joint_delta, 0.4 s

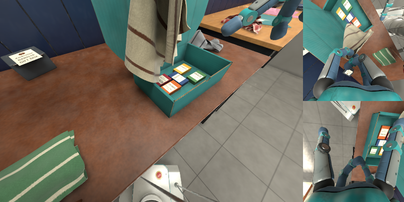R joints 67 57 -55 139 90 -100 96, 297 -192 232, 1 -1 -100, 100 -4 1, 93, tips 0 -77 122, 96 0 109, 0 30 123, 16 0 92. L joints 108 27 -66 97 -82 95 -44, 382 -25 379, 20 -3 -98, -74 -66 -13, 65, tips 0 -19 95, 8 0 120, 0 -97 107, -6 0 119. Torso joints 500. Base. Head 0 52. Camera 153 0 287, 61 0 -79, 0 -100 0

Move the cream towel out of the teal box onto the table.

R500500500500500500500499i501500499m500499500r500500500 L500500500500500500500501t500500499i493500497m500499499r508500495 B500498518
